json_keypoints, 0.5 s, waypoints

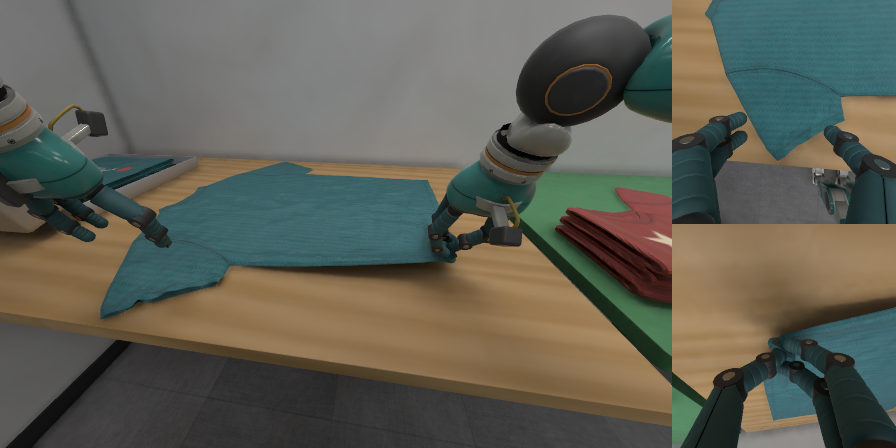R 522 -120 59, 35 9 -93, 0 100 9, 0, tips 0 -6 145, 12 8 147, -12 -6 143. L 427 335 101, 40 9 -91, -1 -99 -10, 85, tips 0 54 146, 12 -48 147, -12 -49 147. Base. Head 8 30. Camera 198 13 271, 86 12 -50, 14 -99 0
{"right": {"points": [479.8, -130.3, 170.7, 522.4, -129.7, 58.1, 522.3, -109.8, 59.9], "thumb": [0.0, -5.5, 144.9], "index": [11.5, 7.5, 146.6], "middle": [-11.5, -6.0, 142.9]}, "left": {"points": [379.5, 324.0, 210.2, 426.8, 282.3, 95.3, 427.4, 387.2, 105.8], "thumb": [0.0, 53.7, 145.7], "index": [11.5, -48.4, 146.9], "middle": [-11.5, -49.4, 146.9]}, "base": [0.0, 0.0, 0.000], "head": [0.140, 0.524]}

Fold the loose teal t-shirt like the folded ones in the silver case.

{"right": {"points": [479.8, -130.4, 170.7, 522.3, -130.0, 58.0, 522.2, -109.7, 59.8], "thumb": [0.0, 7.6, 137.9], "index": [11.5, -4.7, 141.5], "middle": [-11.5, -9.8, 140.7]}, "left": {"points": [376.6, 325.9, 194.5, 421.2, 298.5, 80.0, 421.8, 374.2, 87.4], "thumb": [0.0, 39.5, 145.7], "index": [11.5, -33.3, 146.9], "middle": [-11.5, -31.4, 146.8]}}
